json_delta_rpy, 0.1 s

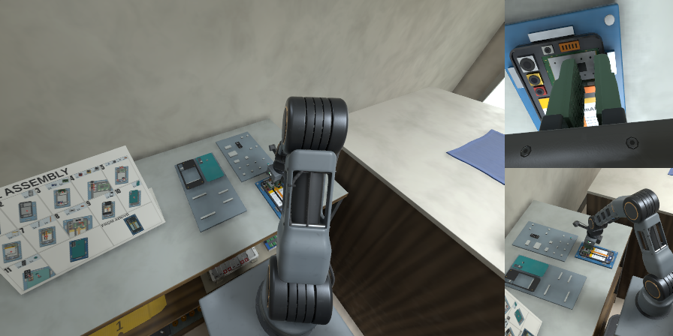R 435 -224 36, 21 -2 -98, 0 -100 2, 13. Base. Head -29 47. Camera 10 128 691, 60 -33 -73, -48 -87 0

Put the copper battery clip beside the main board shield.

{"arm": {"position": {"x": 0.0, "y": 0.0, "z": -0.8}, "rotation": {"roll": 0.1, "pitch": 0.2, "yaw": -0.2}, "grip": 0.11}}
